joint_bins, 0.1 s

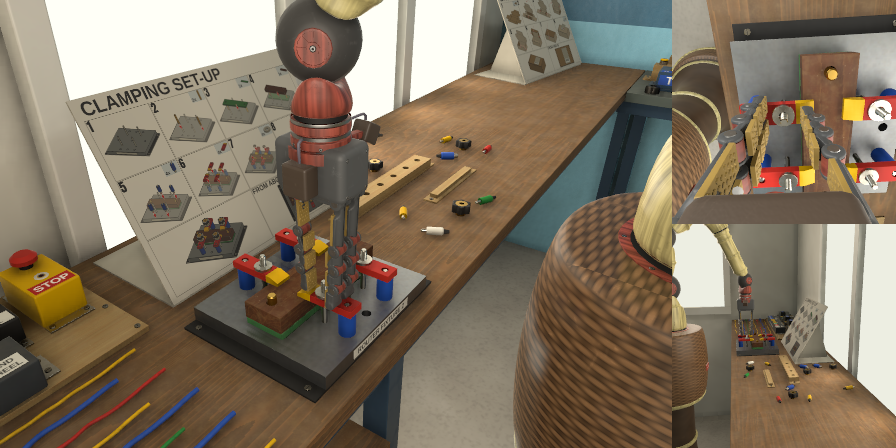R joints -35 0 41 110 0 29 -60, 375 245 88, 0 0 -100, 100 10 0, 34. Torso joints 263. Base. Camera 7 630 460, 59 -65 -49, -75 -67 -1

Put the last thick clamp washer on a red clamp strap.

128 127 127 129 128 129 128 66 128 128 128 128
